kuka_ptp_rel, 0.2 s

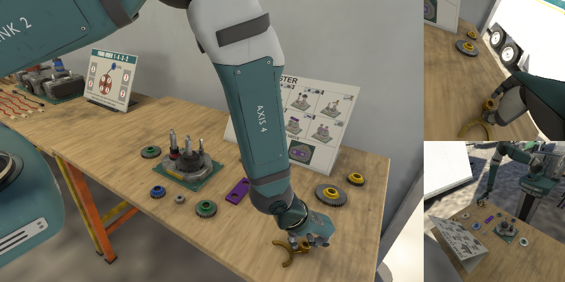R joints 40 60 105 -23 9, 501 -340 26, 8 6 -100, 68 -73 1, 21, tips 15 22 124, 15 72 126, 6 43 74. Torso joints 763. Base. Camera 105 -408 529, 63 57 -53, 66 -75 -2

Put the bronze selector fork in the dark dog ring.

PTP_REL {A1 -0.26, A2 0.34, A3 -0.84, A4 1.08, A5 -5.11}
GRIP(14.8)
SET_thumb({thumb_x -0.2, thumb_y 4.7, thumb_z -1.0})
SET_index({index_x 0.0, index_y -5.4, index_z -1.0})
